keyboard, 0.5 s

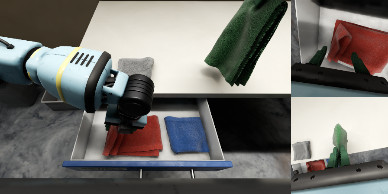R 277 138 365, -1 93 37, 100 0 1, 8. L -86 444 173, -33 94 0, 94 33 -1, 70. Base. Head 0 56. Camera 1202, 0 83 56, 100 0 0

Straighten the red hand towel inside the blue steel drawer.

R> x4 L> a12 r1
